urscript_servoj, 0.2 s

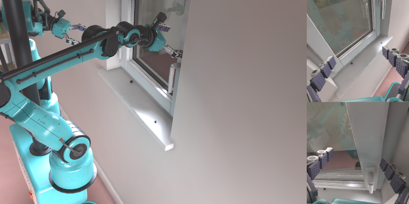R joints -9 -33 84 0 21 -158, 498 -104 404, 92 15 -36, 1 -93 -36, 116. L joints 69 -15 120 71 110 83, 315 288 263, 71 -63 -31, -66 -75 -1, 116. Torso joints 249. Camera -192 -942 947, 46 64 -61, 84 -54 7
servoj([-0.1570, -0.5690, 1.4716, 0.0005, 0.3641, -2.7498]) # right
rq_move(0) # right
servoj([1.2117, -0.2685, 2.0988, 1.2399, 1.9155, 1.4407]) # left
rq_move(0) # left
set_torso([0.249])

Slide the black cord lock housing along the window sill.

servoj([-0.1546, -0.5700, 1.4875, 0.0072, 0.3637, -2.7569]) # right
servoj([1.2105, -0.2593, 2.1205, 1.2401, 1.9142, 1.4412]) # left
set_torso([0.225])
